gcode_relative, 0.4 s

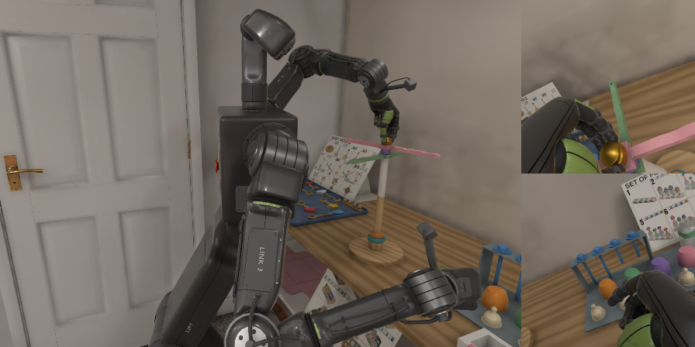R 398 -256 970, 19 85 -49, 98 -19 4, 47, tips 15 4 125, 16 89 126, 6 43 74, -10 40 66, -21 39 60. L 460 156 1199, 0 0 -100, -78 -63 0, 22, tips 16 -29 124, 23 -67 125, 4 -65 124, -10 -40 60, -21 -39 54. Base. Camera -79 -857 1383, 13 95 -27, 99 -14 0

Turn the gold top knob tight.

T1 G91 G1 X-0.1 Y1.1 Z0.3 A0.0 B0.0 C0.0 S46.8
T2 G91 G1 X-1.1 Y1.1 Z0.1 A-0.2 B-0.1 C-41.4 S7.2
T2 M100 (thumb) -1.5 6.8 4.7
T2 M100 (index) 1.0 -3.7 2.8
T2 M100 (middle) 0.6 -3.2 2.4
T2 M100 (ring) 0.1 -0.9 -1.2
T2 M100 (little) -0.2 -0.6 -1.3
